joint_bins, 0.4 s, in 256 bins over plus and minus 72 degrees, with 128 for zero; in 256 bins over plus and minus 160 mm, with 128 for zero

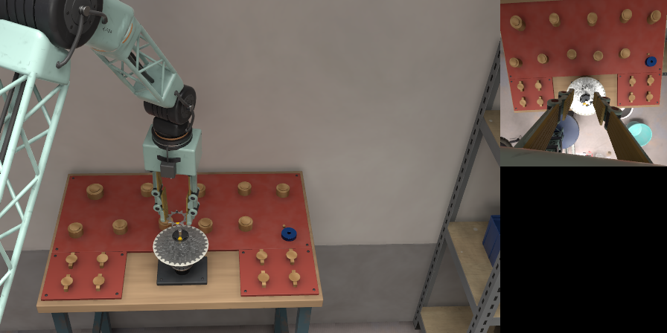R joints 28 34 112 1 34 -19, 650 -331 191, 2 0 -100, -18 -98 -1, 51. Torso joints 156. Base. Camera -513 -428 1343, 76 -5 -65, -4 -100 3

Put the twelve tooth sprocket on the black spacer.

130 130 133 128 121 132 59 128 128 128 128
